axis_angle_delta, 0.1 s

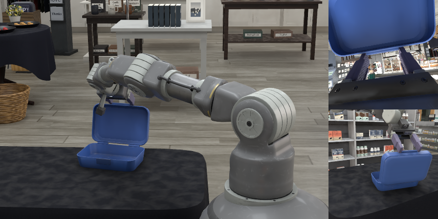R 818 -187 195, 46 -69 -56, 83 55 0, 70. Camera -704 914 703, 73 -62 -28, -65 -76 -1

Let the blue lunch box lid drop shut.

position: -1.9 3.0 0.2; rotation: 0.81 0.58 0.00 4.5; gripper: 6.4
